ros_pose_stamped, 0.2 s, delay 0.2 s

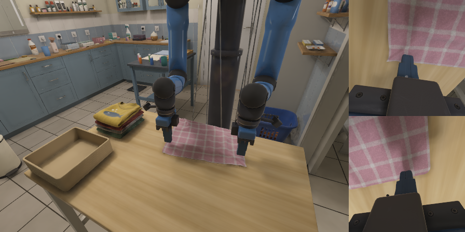R 461 -126 838, 1 0 -100, 100 7 1, 0. L 437 157 836, 1 0 -100, -100 -9 -1, 0. Base. Camera 942 127 1284, -77 -35 -53, -39 92 -5
right_pose: {position: {x: 0.4609, y: -0.1255, z: 0.8375}, orientation: {x: 0.684, y: 0.730, z: 0.004, w: 0.004}}
right_gripper: {position: 0.0000}
left_pose: {position: {x: 0.4367, y: 0.1570, z: 0.8365}, orientation: {x: -0.739, y: 0.674, z: -0.004, w: 0.003}}
left_gripper: {position: 0.0000}
base: {forward: 0.0000, left: 0.0000, turn_left: 0.000}

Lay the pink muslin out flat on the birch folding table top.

right_pose: {position: {x: 0.4914, y: -0.1222, z: 0.8200}, orientation: {x: 0.680, y: 0.733, z: -0.001, w: 0.003}}
right_gripper: {position: 0.0046}
left_pose: {position: {x: 0.4612, y: 0.1590, z: 0.8196}, orientation: {x: -0.733, y: 0.680, z: 0.000, w: 0.000}}
left_gripper: {position: 0.0026}
base: {forward: 0.0000, left: -0.0001, turn_left: 0.000}
